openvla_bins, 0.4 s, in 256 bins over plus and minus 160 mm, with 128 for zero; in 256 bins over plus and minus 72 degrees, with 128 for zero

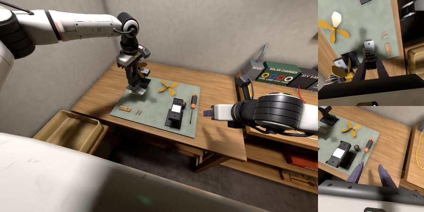R 234 32 480, 1 8 100, 100 2 -1, 56. L -139 -137 602, -12 54 83, -46 71 -53, 32. Base. Head 15 53. Camera 551, 0 -60 -80

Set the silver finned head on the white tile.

128 128 128 128 128 128 112 152 128 99 128 110 105 0 128 128 128 128 128
